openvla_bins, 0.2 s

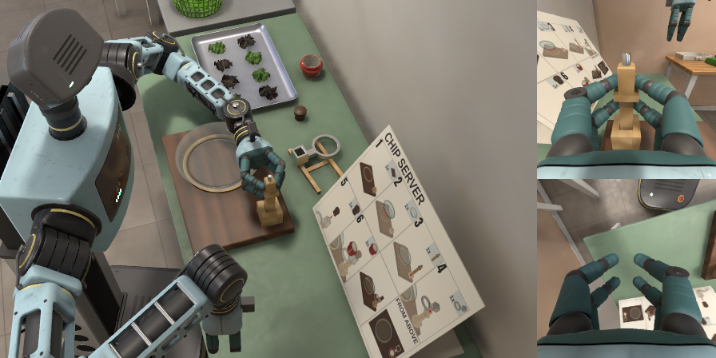R -76 266 1038, -1 58 82, -6 -82 58, 18, tips 19 -17 131, 19 17 131, -19 17 131, -19 -17 131. L 1 20 1292, 33 77 -55, -94 27 -19, 13, tips 19 14 129, 19 -15 130, -19 -15 130, -19 15 129. Base. Camera 1200, 1 -58 -81

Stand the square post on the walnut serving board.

128 128 128 128 128 128 42 128 128 128 128 128 128 128 128 128 128 128 128 128 128 128 128 128 128 0 128 133 132 128 123 135 128 122 135 128 134 135 128 128 128
